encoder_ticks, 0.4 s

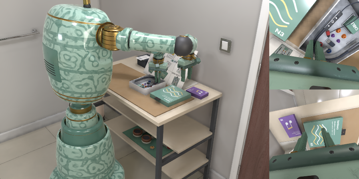R joints 96 56 -101 97 113 -91 -25, 509 -322 151, 0 -1 -100, -100 -6 0, 43. L joints 67 -14 -72 51 83 -107 125, 500 -99 58, 1 1 -100, -51 86 0, 7. Torso joints 274. Base. Camera -641 -1323 844, 55 70 -45, 79 -62 -1
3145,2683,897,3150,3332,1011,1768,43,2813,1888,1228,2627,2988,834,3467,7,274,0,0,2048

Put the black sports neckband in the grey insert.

3145,2683,897,3150,3332,1011,1768,43,2810,1883,1226,2610,2976,852,3451,5,274,0,0,2048
